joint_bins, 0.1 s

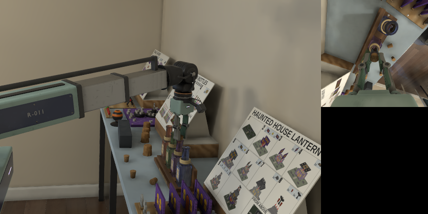R joints -27 97 139 139 0 -96 87, 704 331 981, 1 0 -100, -87 -50 -1, 21. Torso joints 633. Base. Camera 315 -989 1429, 22 94 -25, 98 -21 5

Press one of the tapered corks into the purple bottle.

128 129 128 128 128 126 128 99 128 128 128 128
